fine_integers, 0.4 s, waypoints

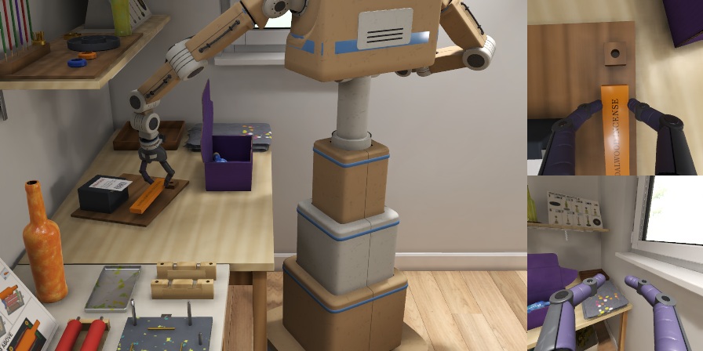R 376 -227 377, 82 57 2, 57 -82 0, 28, tips 0 -23 146, 0 22 147. L 292 555 64, 18 -17 -97, -69 -72 0, 34, tips 0 25 146, 0 -25 146. Base. Camera -1385 1072 833, 81 -44 -40, -48 -88 -1
37644,-22666,37747,-18480,-5828,-18953,2796,0,-2258,14597,0,2198,14657,29185,55544,6439,28134,-11302,3521,3357,0,2548,14564,0,-2469,14635,0,0,0

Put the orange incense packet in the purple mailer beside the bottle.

37588,-22689,38616,-18486,-5833,-18930,2789,0,-2281,14604,0,2221,14702,16021,49872,9693,30320,-5621,4079,1859,0,1227,14121,0,-472,13944,7,-7,-4
